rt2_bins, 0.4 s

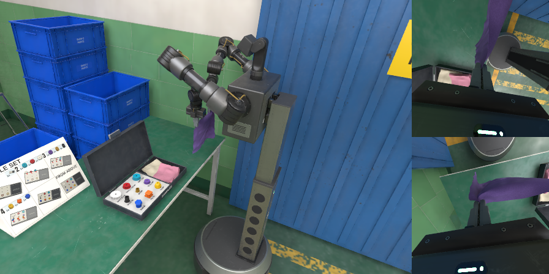R 371 -198 1099, 0 0 -100, -4 100 0, 2. L 365 1 1080, 2 -17 -98, -100 -2 -1, 2. Base. Camera -281 1333 1845, 34 -80 -50, -90 -44 8

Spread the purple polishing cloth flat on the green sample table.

0 123 128 120 128 128 122 255 126 129 131 138 129 125 255 128 128 128
